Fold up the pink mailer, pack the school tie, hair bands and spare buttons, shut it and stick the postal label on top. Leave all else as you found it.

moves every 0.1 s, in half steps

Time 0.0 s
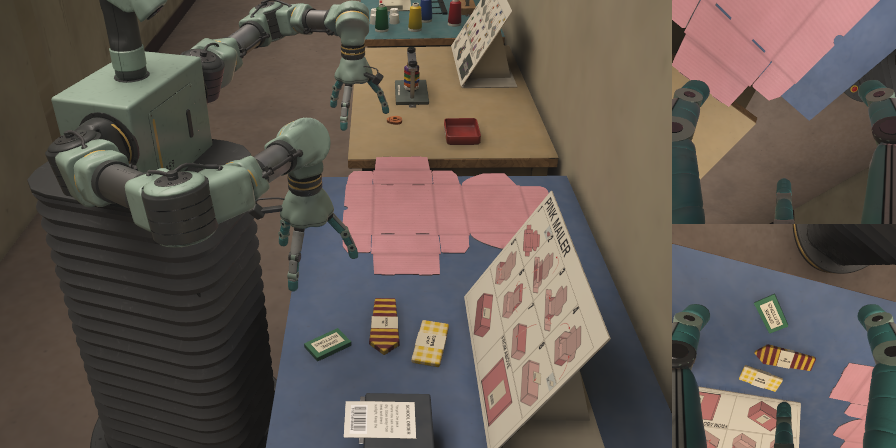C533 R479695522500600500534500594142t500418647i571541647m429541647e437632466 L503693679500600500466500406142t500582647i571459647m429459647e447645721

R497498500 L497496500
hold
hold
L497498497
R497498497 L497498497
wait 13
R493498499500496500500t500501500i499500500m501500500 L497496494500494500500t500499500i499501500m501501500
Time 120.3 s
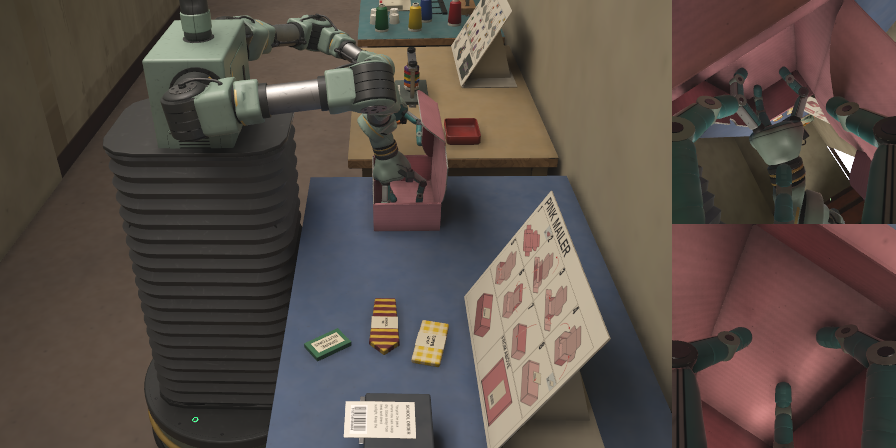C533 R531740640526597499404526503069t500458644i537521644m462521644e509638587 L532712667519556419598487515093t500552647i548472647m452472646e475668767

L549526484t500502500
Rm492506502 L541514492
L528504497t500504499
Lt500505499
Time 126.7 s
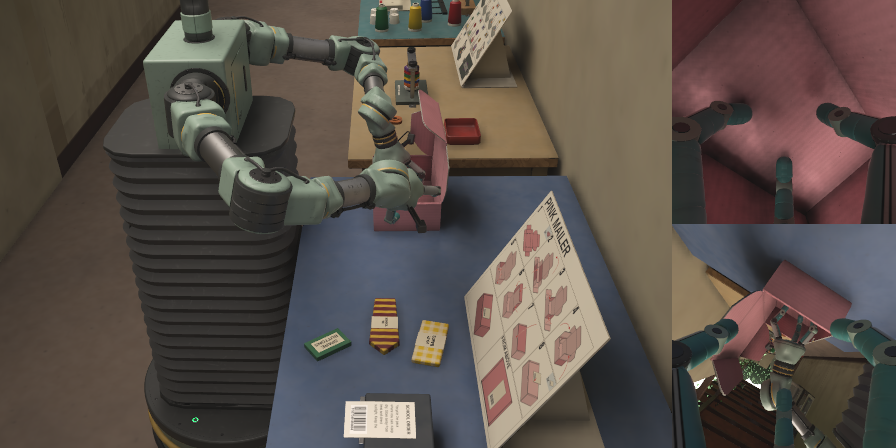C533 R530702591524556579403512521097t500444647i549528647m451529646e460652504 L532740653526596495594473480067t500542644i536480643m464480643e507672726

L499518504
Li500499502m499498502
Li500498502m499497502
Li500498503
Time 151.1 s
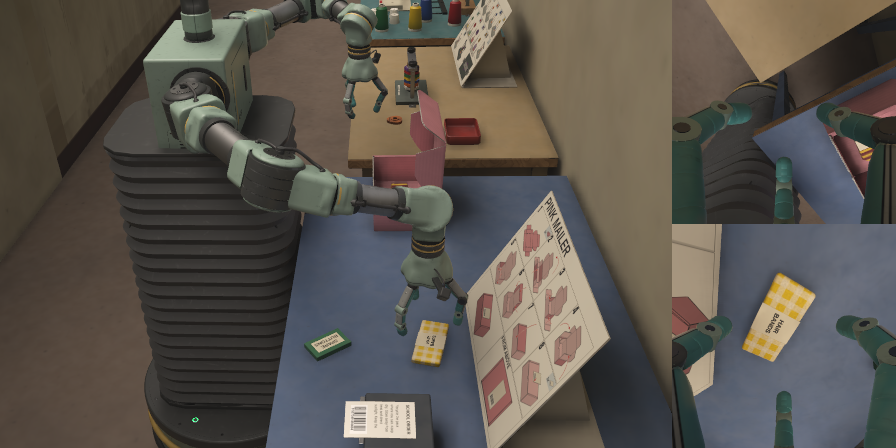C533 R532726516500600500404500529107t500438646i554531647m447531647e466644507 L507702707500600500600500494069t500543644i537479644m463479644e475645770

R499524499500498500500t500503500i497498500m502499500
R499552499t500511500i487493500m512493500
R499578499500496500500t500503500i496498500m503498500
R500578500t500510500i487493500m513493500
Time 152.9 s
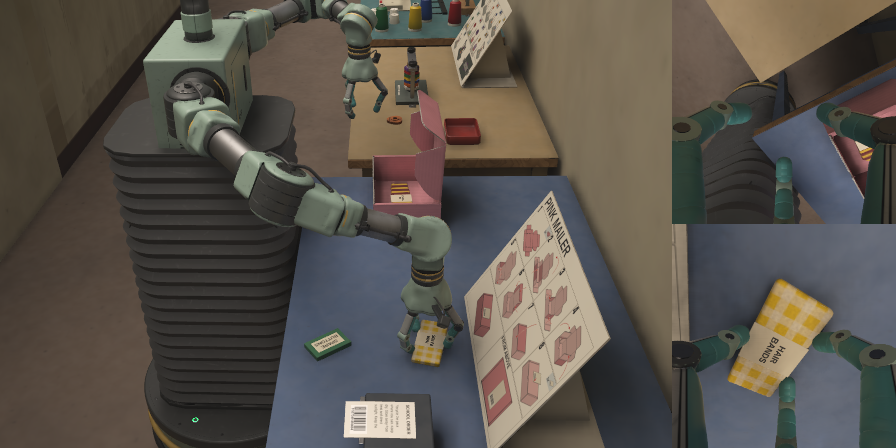C533 R532741516500600500404500527058t500456646i527521644m474521644e468652509 L507702707500600500600500494069t500543644i537479644m463479644e475645770

Rt500521494i491485496m508485496
Rt500515497i510488502m490488502
Rt500510498i507495502m493495502
Rt500508499i509497502m490497502
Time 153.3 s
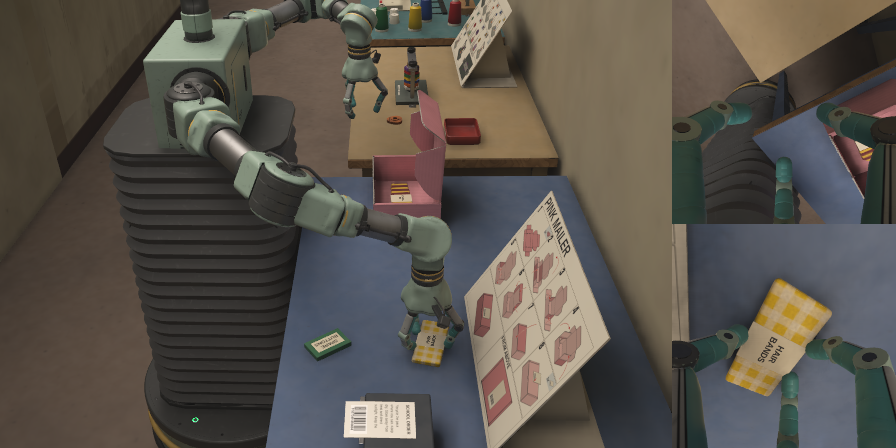C533 R532741516500600500404500527053t500454646i521520644m479520644e468652509 L507702707500600500600500494069t500543644i537479644m463479644e475645770

Rt500506499i512499502m488499502
Rt500504500i513500502m487500502
R497490500t500503500i512500502m488500502
R497450500t500506500i505498501m495498501
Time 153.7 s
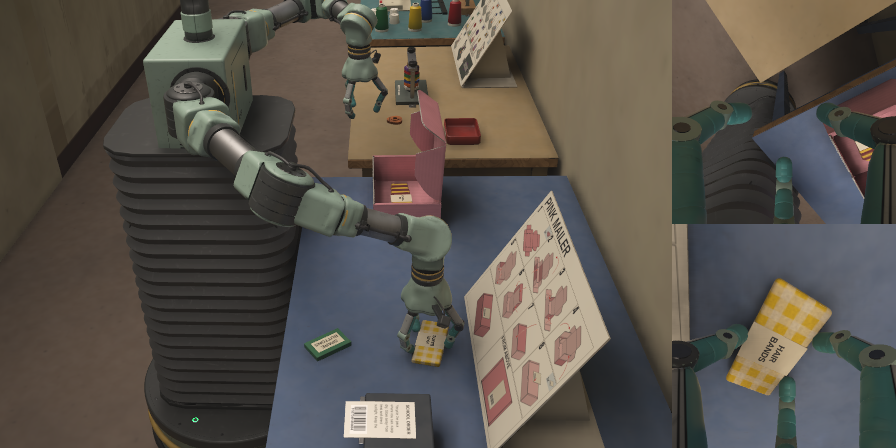C533 R532741516500600500404500527066t500454647i531522646m468522646e468652509 L507702707500600500600500494069t500543644i537479644m463479644e475645770

R499404501t500510499i496494499m504494499e490448493 Le501500499
R497368506t500516497i487489496m513489496
R493362518t500517496i486488495m515489495
R488392555500498500500t500522495i484487494m517487494
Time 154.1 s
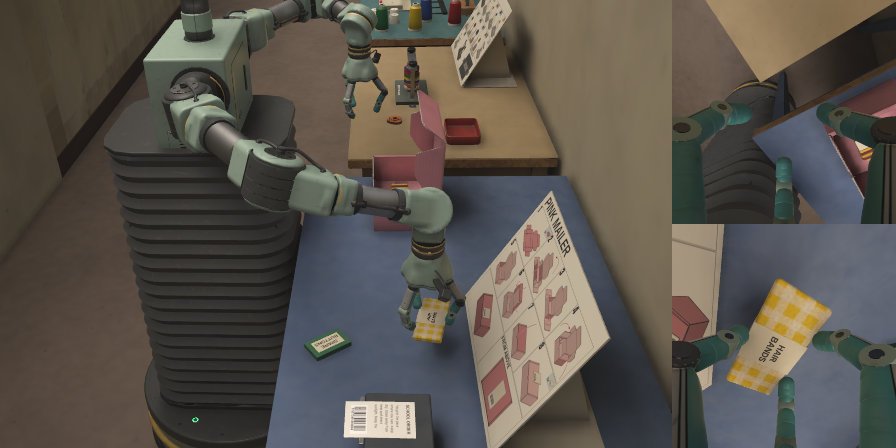C533 R532723517500600500404500527061t500456646i530522646m471520645e465643507 L507702707500600500600500494069t500543644i537479644m463479644e475645770

R480430595500496500500t500519496i487488495m511490496
R476468625499494501500t500515498i497492499m501491499
R473488639500492503500t500511498i506494501m493493501
R475496643500492500500t500509499i509495502m490494502
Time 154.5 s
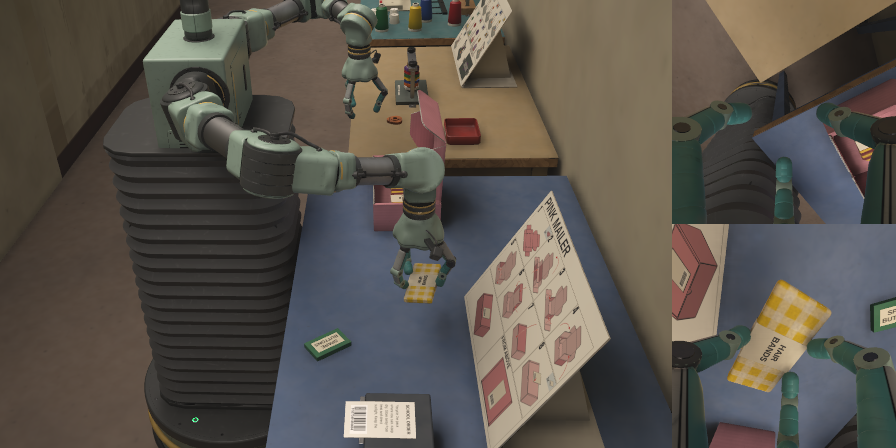C533 R529715534500600500403500525053t500457647i523521644m478520644e466638508 L507702707500600500600500494069t500543644i537479644m463479644e475645770

R472498646501492499500t500507499i512496502m489495502e546490533
R470498645501492499500t500506499i509497501m492496501e550490538
R470498645501492499500t500505499m495498500
R472498643500492497500i502497500
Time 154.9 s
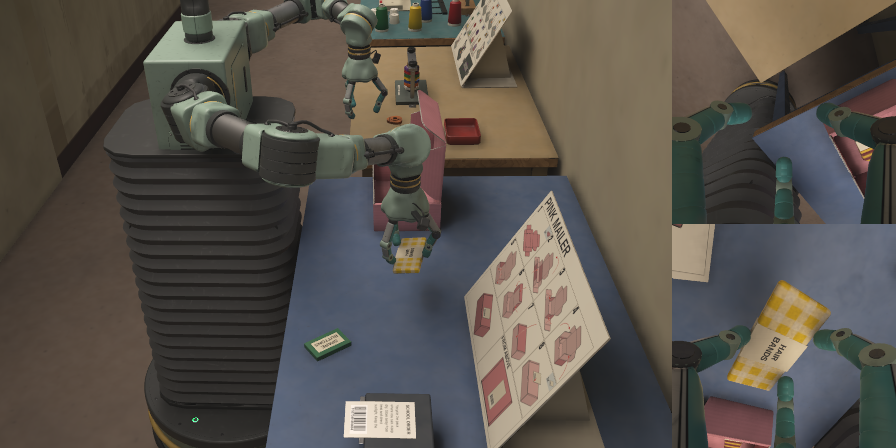C533 R525715559501600500402501520064t500457647i533521646m468520646e474636513 L507703707500600500600500494069t500543644i537479644m463479644e475646770

R472500643501492496500t500507499i496495499m503495499
R473500642501492496500t500509499i491493498m508493498
R472498643501492496500t500510499i490493497m511492497
R472498643501492496500i492494498m509493497
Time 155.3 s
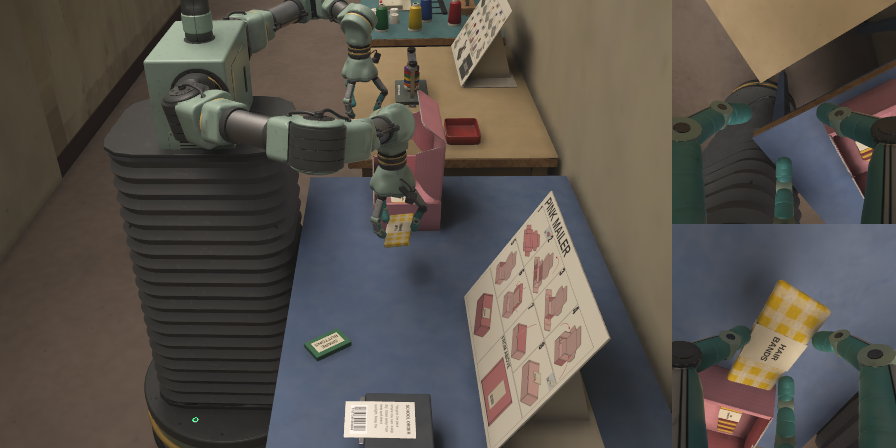C533 R521715583503600500401503515060t500457647i529521646m471520646e485637524 L507702707500600500600500494069t500543644i537479644m463479644e475646770

R470498642500492494500i498496499m502495499
R470500642t500508499i503497500m497496500
R472500640499492496500t500506499i505498500m496496500
R472500643500492497500t500505499i506498501m494497500
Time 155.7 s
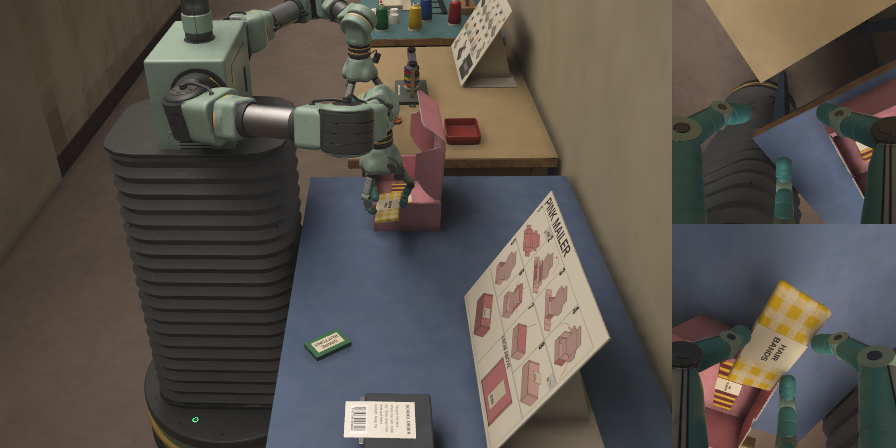C533 R517715607506600499401506512060t500457647i529522646m471521646e498638541 L507703707500600500600500494069t500543644i537479644m463479644e475646770

R473500642501492496500t500504499i505498501e557504628
R472498640501492496500m497498500
R473498639501492496500t500505499i498496499m503496499
R482500639500492494500t500508499i493495498m507494498
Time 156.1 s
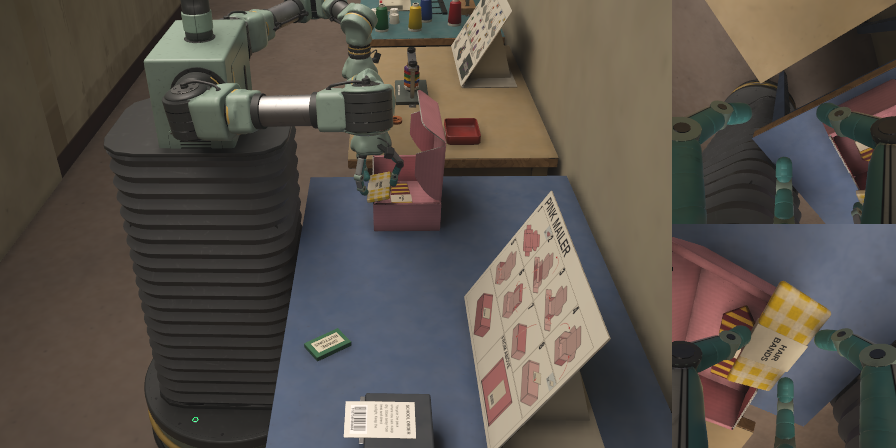C533 R513716631508600499401508507065t500457647i533522647m468521646e507638563 L507703707500600500600500494069t500543644i537479644m463479644e475645770

R503504631501494496500t500509499i491494498m509493498
R548514597501494496500m508494498
R585528556i497495499m503495499
R594562519t500507499i502497500m499496500
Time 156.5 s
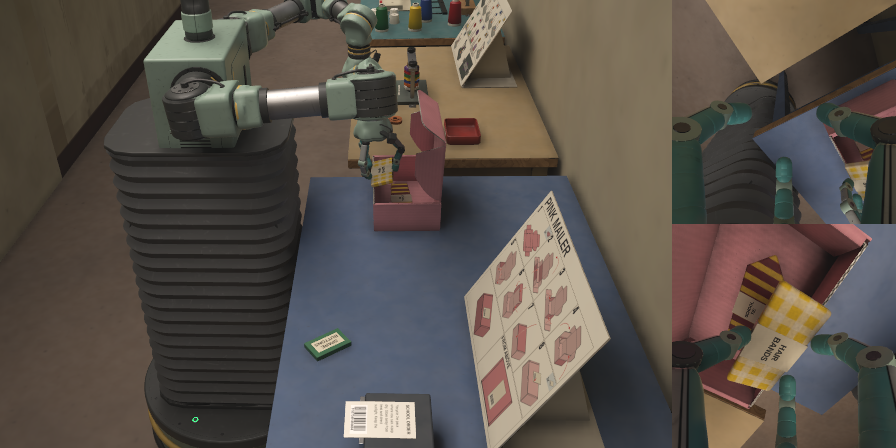C533 R518718649510600499401510503059t500457647i527522646m472521645e510641581 L507703708500600500600500494069t500543644i537479644m463479644e476645770

R572588501t500506499i504498500m497497500
R538576495t500505499i505498500m496498500
R516542496t500504499i505498500m495498500
Rt500503500m496498501
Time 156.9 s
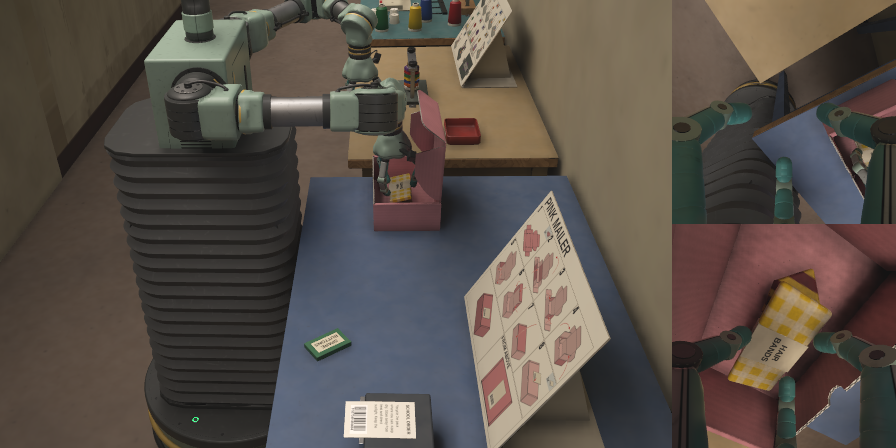C533 R528730650510600500401510503063t500457647i531523646m469521646e510649584 L508703707500600500600500494069t500543644i537479644m463479644e476645770

R499500499t500504500i500497500m501496500
Rt500507499i495495499m506494498
Rt500508498i492495498m509494497
Ri493496499m507495498
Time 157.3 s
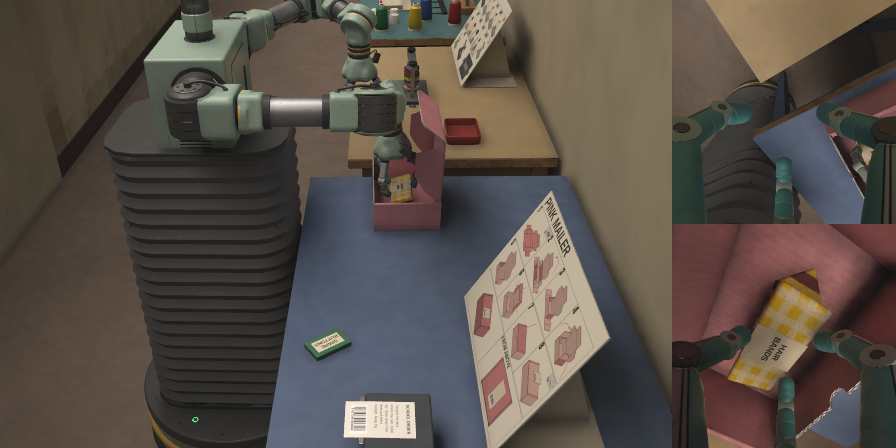C533 R528731650510599500401510503062t500457647i530522646m470521645e510650584 L507702707500600500600500494069t500543644i537479644m463479644e476645770

Rt500507499i497496499m502496499
R497496494t500506499i501497500m499497500
Rt500504500i504497501m497497501
Ri505497501m496498501
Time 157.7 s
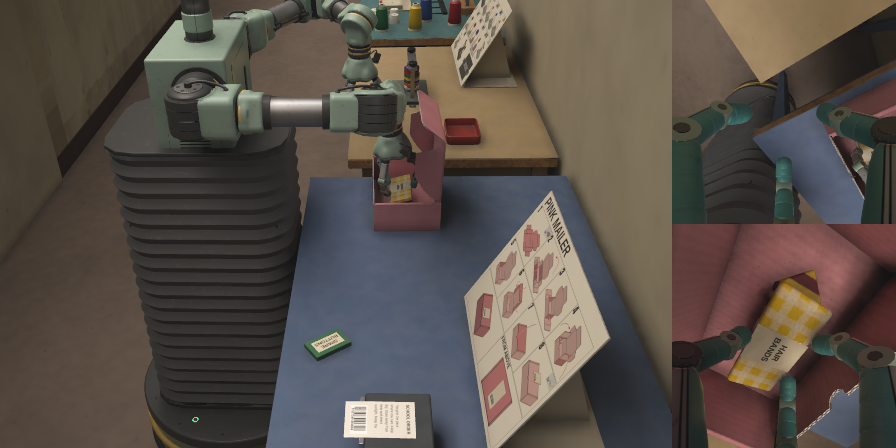C533 R528730649510599500401510503060t500457647i528523646m471521645e510650583 L507703707500600500600500494069t500543644i537479644m463479644e476645770

Rt500503500i505498501m495498501
hold
Rt500505500i502497500m498498500
Rt500501500i502499500m498500500
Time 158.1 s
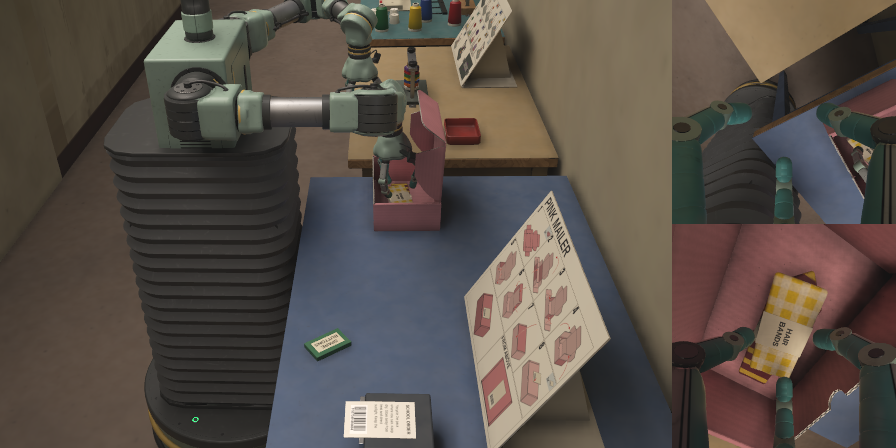C533 R528730649510599500401510503062t500461647i533520647m467519646e510650583 L507703707500600500600500494069t500543644i537479644m463479644e476645770

R497474497t500492500i508504500m492505500
R496430496t500482500i515508500m485509500
R473402490t500482500i516509500m484509500
R435406481m489506500
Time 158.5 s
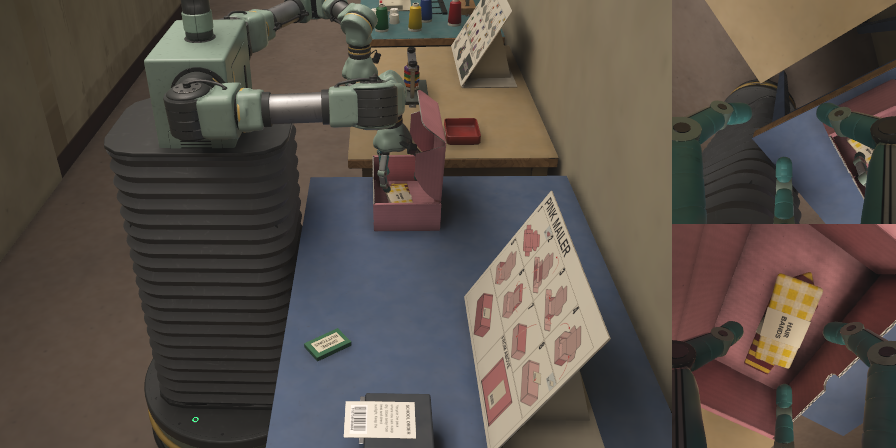C533 R527722649510599500401510503090t500446647i546526647m454527647e510644582 L507703707500600500600500494069t500543644i537479644m463479644e476645770

R402436460499504501500
R393462432499508501500
R408480402500516503500
R431492379501522504500
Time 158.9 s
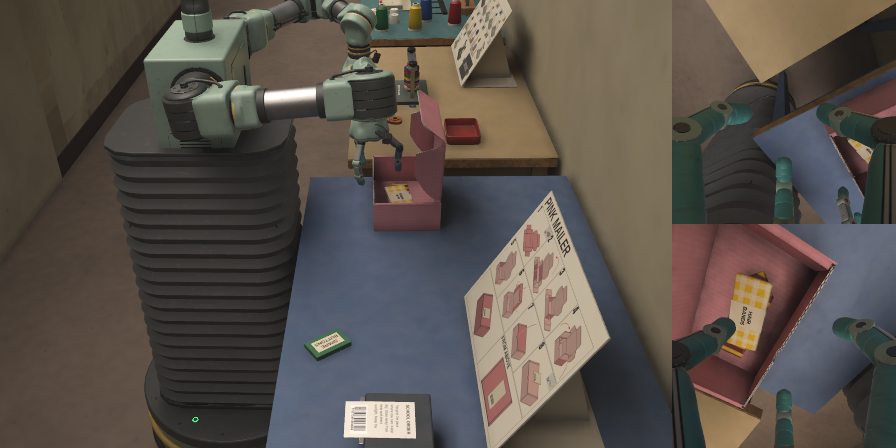C533 R511714640510599500401510507101t500442647i551529647m449529647e508637572 L507703707500600500600500494069t500543644i537479644m463479644e476645770

R452498363501526504500
R463500358501528504500
R466500358501528504500
R467500359501528504500
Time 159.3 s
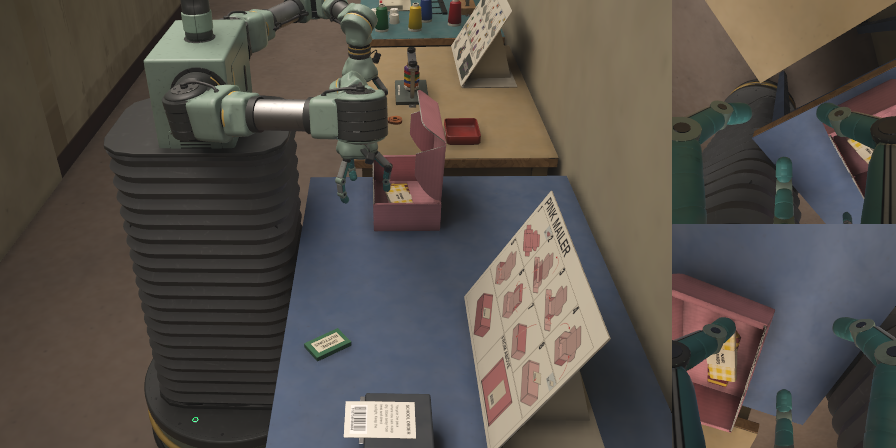C533 R505714617508600500403508522101t500442647i551529647m449529647e502638549 L507703707500600500600500494069t500543644i537479644m463479644e476646770

R466500358500528503500
R467500356500528503500e409498364
R469498358500528503500e398496372
R469498358501528504500e384498375
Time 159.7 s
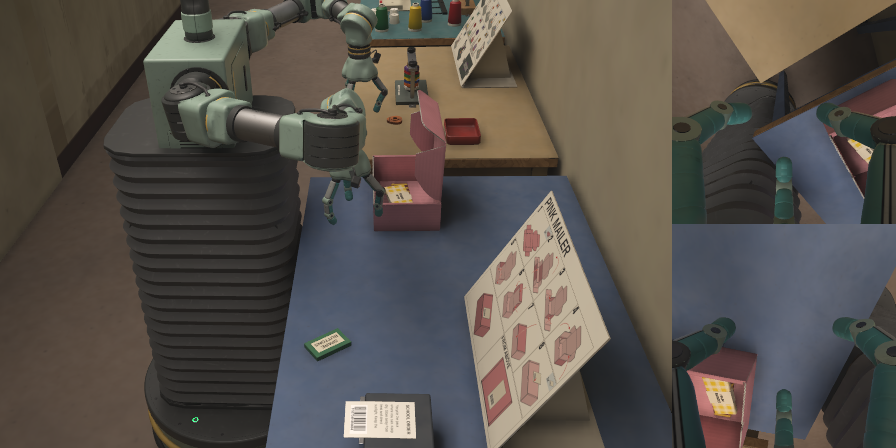C533 R499714593507600499408506538101t500442647i551529647m449529647e487638526 L507702707500600500600500494069t500543644i537479644m463479644e475645770

R469500358501528504500
R469500358501528504500
R469500358500528503500
R467500359500528503500
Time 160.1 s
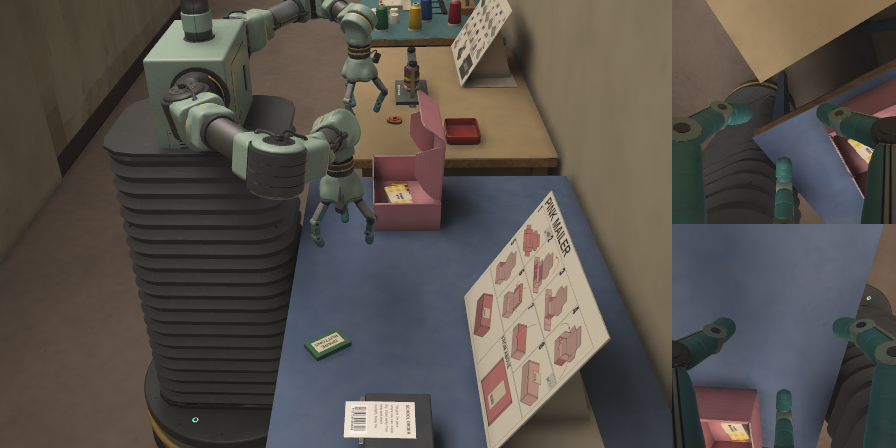C533 R494714569504600500415504552101t500442647i551529647m449529647e464640507 L507702707500600500600500494069t500543644i537479644m463479644e475645770

R467498359500528503500
R467498359500528503500
R467500359500528503500
R467500359500528503500
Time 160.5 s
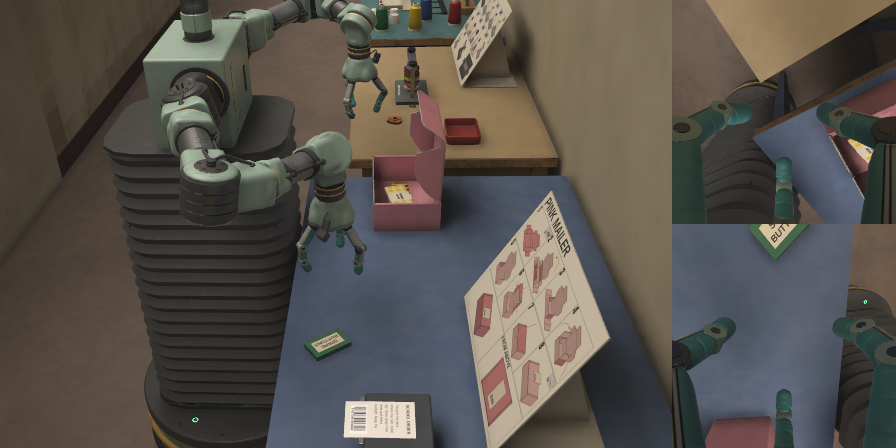C533 R489714545503600500424502566101t500442647i551529647m449529647e438644496 L507702707500600500600500494069t500543644i537479644m463479644e475645770

R469500360501530504500
R470498362501534504500
R475520386500534503500
R484560428499530501500
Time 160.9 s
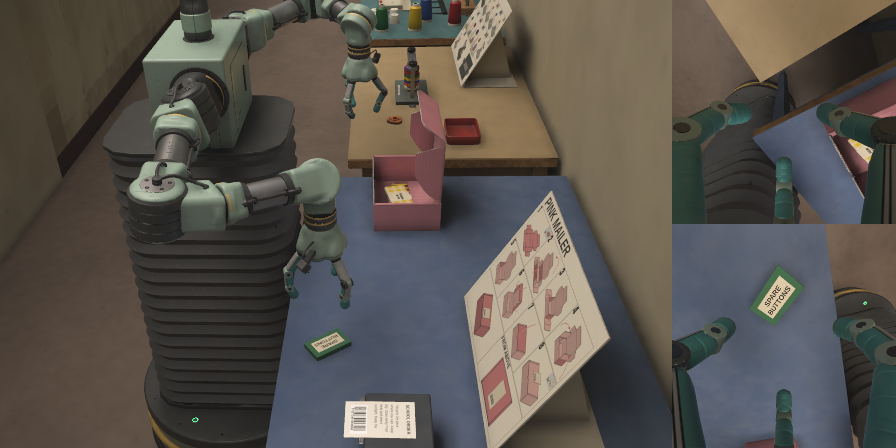C533 R484715522501600501438499579101t500441647i551529647m449529647e419649494 L507702707500600500600500494069t500543644i537479644m463479644e476645770

R491576469499520501500
R497558494
hold
hold
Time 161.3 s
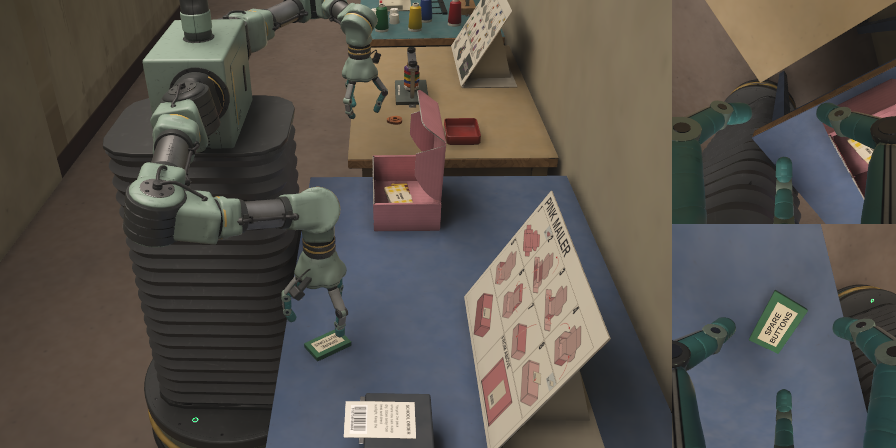C533 R483726518500600501445499584101t500441647i551529647m449529647e419650494 L508702707500600500600500494069t500543644i537479644m463479644e476645770

R496498501499500499500
hold
hold
R500524503t500504500i496498500m504498500
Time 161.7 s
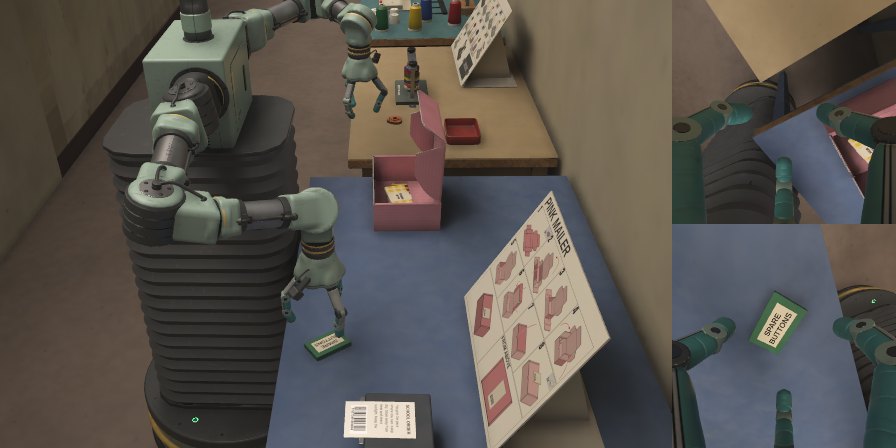C533 R483726518500600501445500584101t500441647i551529647m449529647e419650494 L507702707500600500600500494069t500543644i537479644m463479644e476645770

R500552503t500506500
R500576503t500512500i488493500m512493500
R500578503t500501500i497498500m503498500
R499560501t500506499i489494499m511494499
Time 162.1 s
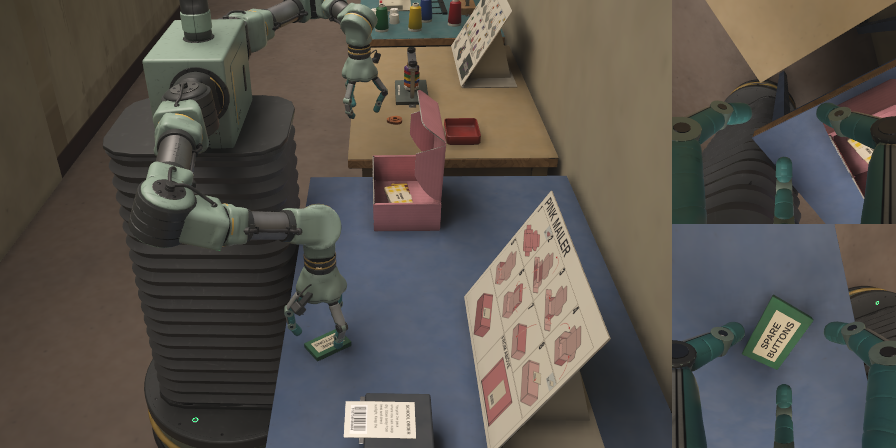C533 R483736519500600500445499584083t500450647i543525647m457525647e423650494 L507702707500600500600500494069t500543644i537479644m463479644e476645770

R499536501t500495500i504502500m496502500
Rt500496500m495503500
R499502501
hold
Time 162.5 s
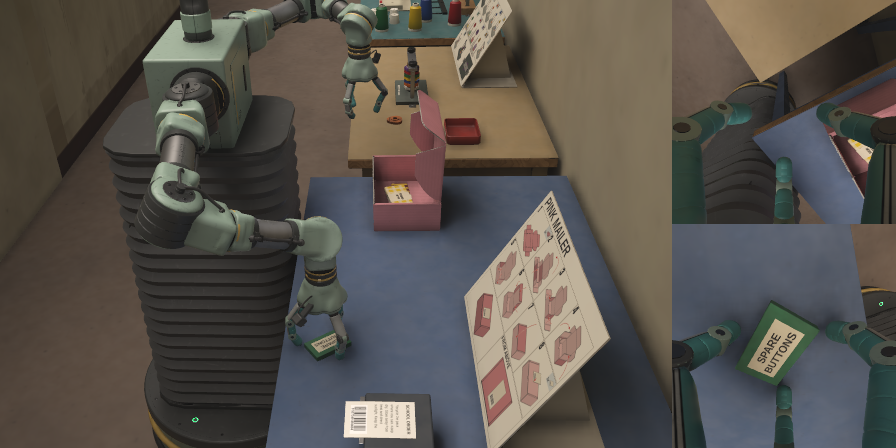C533 R483741519500600501445500584090t500446647i546526647m454526647e425651494 L507702707500600500600500494069t500543644i537479644m463479644e476645770

hold
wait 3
R499496504
hold
hold
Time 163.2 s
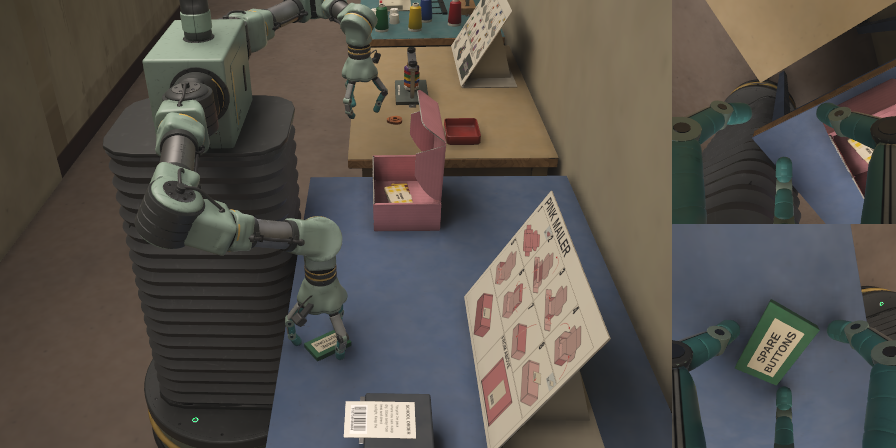C533 R483741519500600501445500584092t500446647i546527647m453527647e425651494 L507702707500600500600500494069t500543644i537479644m463479644e476645770

hold
hold
Rt500509500i493496500m507496500
Rt500512500i490494500m510494500
Rt500512500i490494500m510494500
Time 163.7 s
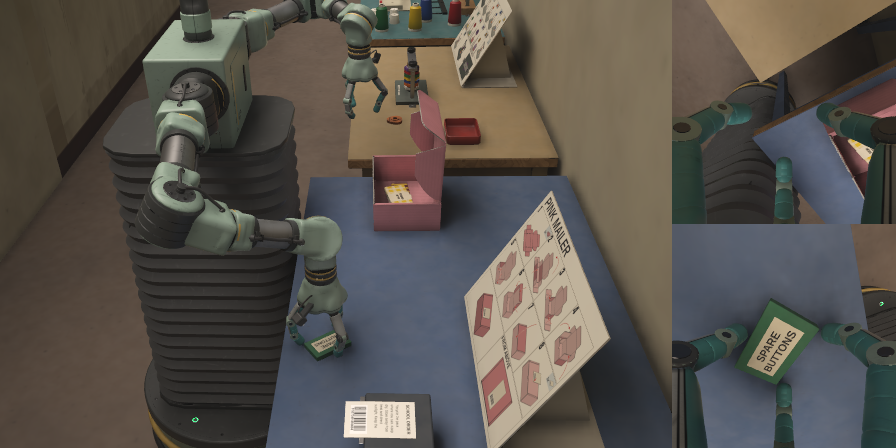C533 R483741519500600500445500584075t500455647i539523647m460523647e425651494 L507702707500600500600500494069t500543644i537479644m463479644e476645770

Rt500510500i490495500m510494500
R497498500500502500500t500507498i491495498m509495498
Rt500517495i479487493m521488493
Rt500528490i470480486m530481486
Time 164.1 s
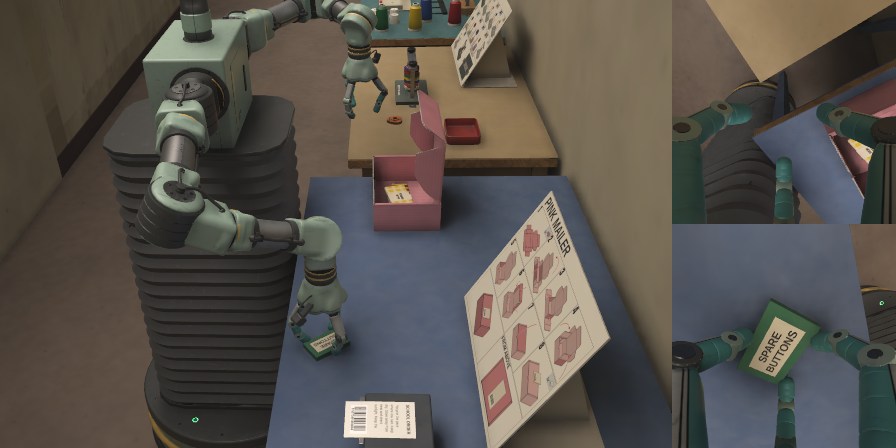C533 R483741519500600501446500584055t500459646i526519644m473520644e425651494 L507702707500600500600500494069t500543644i537479644m463479644e476645770

Ri476482489m525481488
Rt500527492i483484491m517484492
R499500501t500522494i495488497m504488498
Rt500517497i502491500m497491501
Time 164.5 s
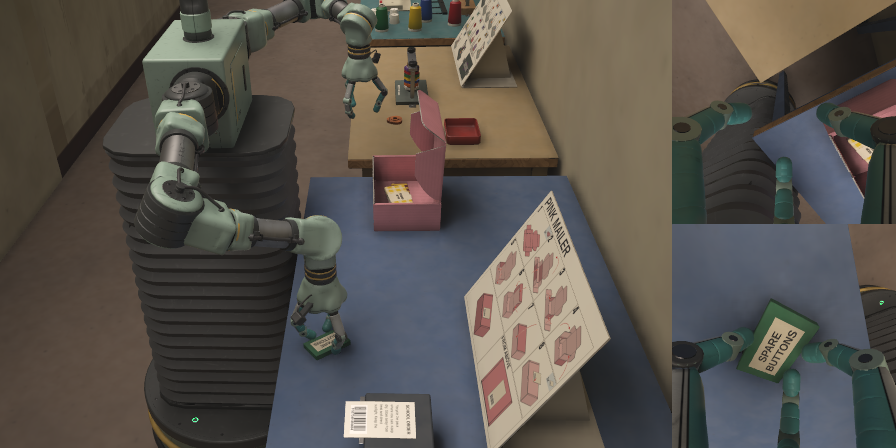C533 R483741519500600501446500584044t500460646i517518642m484519642e425651494 L507702707500600500600500494069t500543644i537479644m463479644e476645770

Rt500513498i506493502m493492502
Rt500510499i510494503m489494503
Rt500509499i512496503m486495503
R497494500t500507499i514497503m485497503
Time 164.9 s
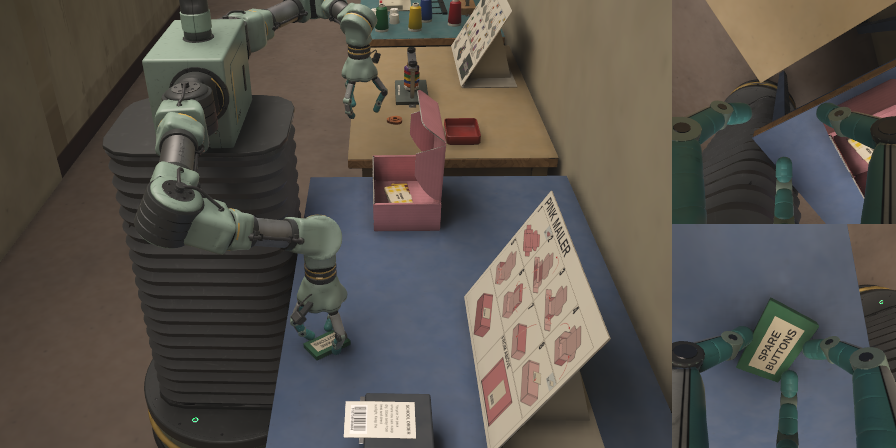C533 R483740519500600501446499584049t500458647i521518644m478518644e425651494 L507702707500600500600500494069t500543644i537479644m463479644e476645770

R497454500t500507499i512499503m488498503
R499408501t500506499i508500502m493499502
R500370506499498499500t500507499i498497499m503497499
R500362520500496500500t500509498i495495498m505495498
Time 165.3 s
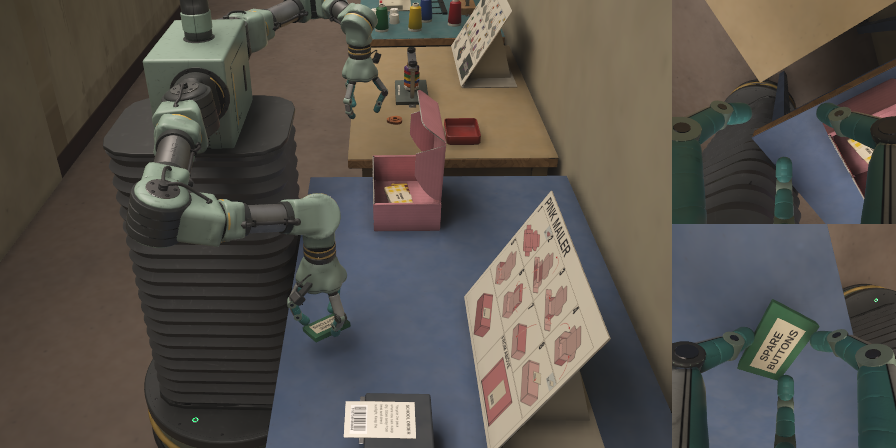C533 R484726519501600500446500584057t500460647i529519646m471520646e420650494 L507702707500600500600500494069t500543644i537479644m463479644e476645770

R508394558500488500500t500509498
R517432597499482501500
R524470630499474501500
R527488641499474501500i497495499m503495499
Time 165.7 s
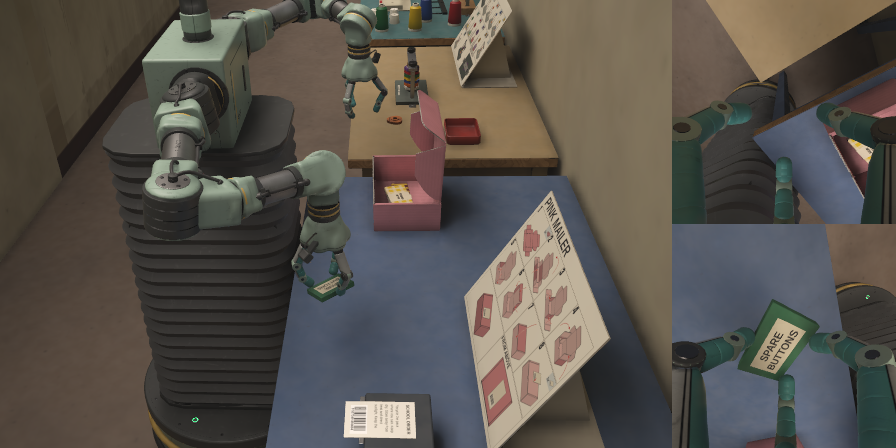C533 R487715535500600500437501578056t500461647i528520646m472520646e427647494 L507702707500600500600500494069t500543644i537479644m463479644e476645770

R526496645501472501500
R526498645501472501500e649466542
R526498645503472500500t500508499i498495499m502495499e653464555
R527498644501472499500t500507499e655466568
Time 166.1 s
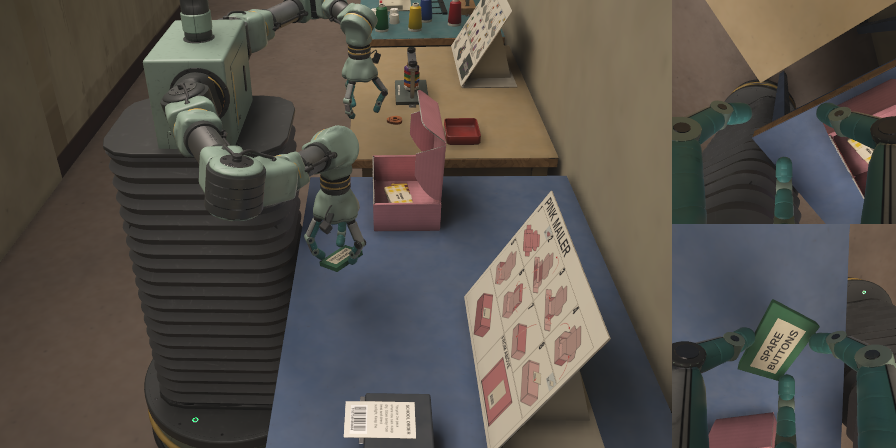C533 R492715559500600500425500567056t500461647i528520646m472520646e451643500 L507702707500600500600500494069t500543644i537479644m463479644e476646770

R524498644501472499500
R524500644500472500500i499496499m502496499
R526500645500472500500m501496499
R527500644501474501500
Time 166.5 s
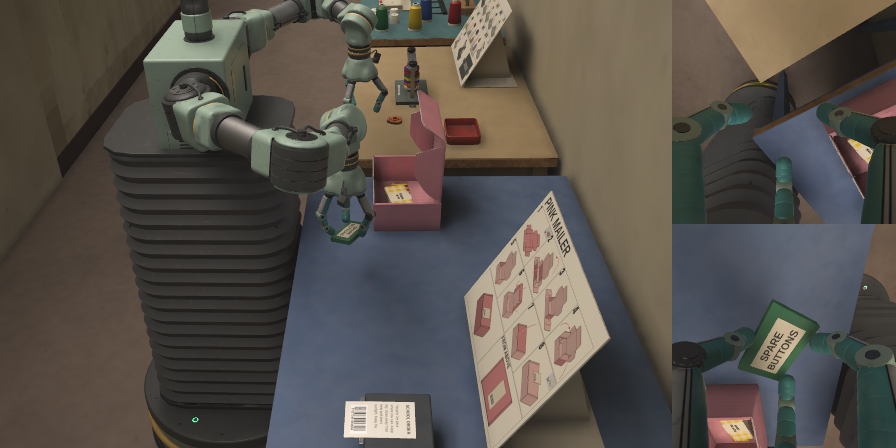C533 R496715583500600499416500554056t500461647i528520646m472520646e476641515 L507702707500600500600500494069t500543644i537479644m463479644e476645770

R527498644503474500500t500506499e617502623
R524498644503472500500e605500628
R524498644501472499500t500507499e595496638
R526498643501472499500
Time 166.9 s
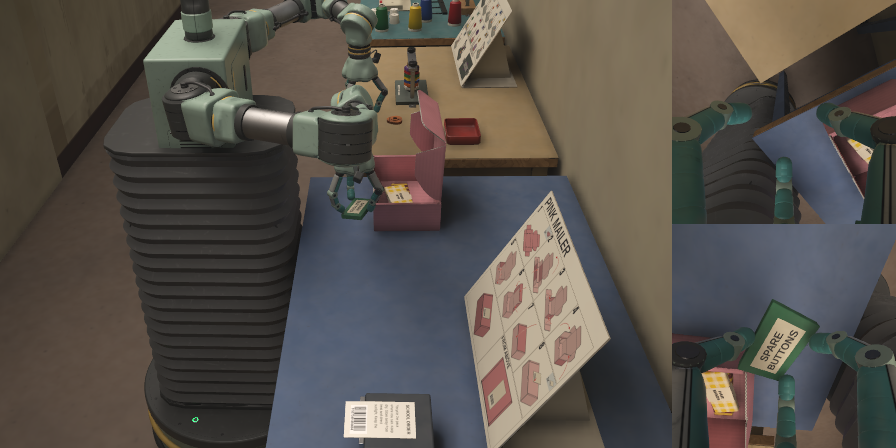C533 R501716608500600500408500539056t500461647i528520646m472520646e495641536 L507702707500600500600500494069t500543644i537479644m463479644e475645770

R526500643501472499500
R526500643501472499500
R526500643501472499500
R526498640501472499500
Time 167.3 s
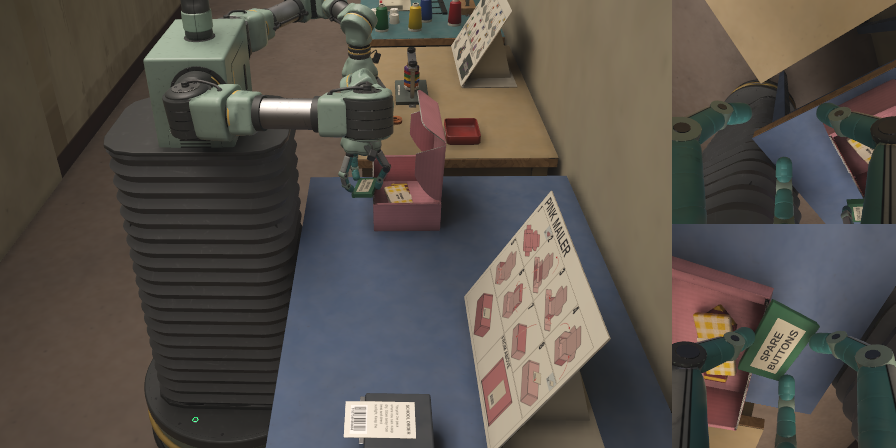C533 R506716632500600500403500524056t500461647i528520646m472520646e506641561 L507703707500600500600500494069t500543644i537479644m463479644e475645770

R524498633500468492500
R528500617498464484500t500506499
R560506579500470480500
R594520536500480483500i500496500
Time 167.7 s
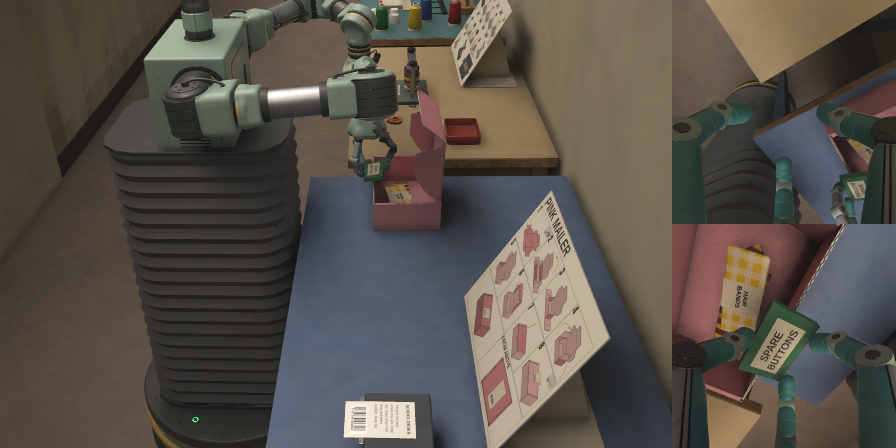C533 R513717650507600499400507506056t500460647i528520646m472520646e510640582 L507703708500600500600500494069t500543644i537479644m463479644e476645770

R608548504
R593572493501496496500
R557564494
R525536497
